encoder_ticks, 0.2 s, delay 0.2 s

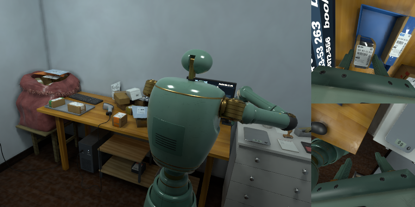R joints 77 55 -62 126 133 -132 64, 403 -233 216, 0 1 -100, 79 -61 0, 67. L joints 73 13 -54 71 98 -131 12, 597 117 150, 7 3 -100, -98 -20 -7, 52. Torso joints 289. Base. Camera -898 -396 786, 79 49 -37, 55 -84 6
2925,2669,1338,3485,3563,548,2772,67,2876,2200,1433,2854,3168,558,2190,52,289,0,0,2048

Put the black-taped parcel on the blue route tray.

2936,2755,1351,3501,3587,567,2777,67,2876,2187,1436,2832,3137,580,2172,37,289,0,0,2048
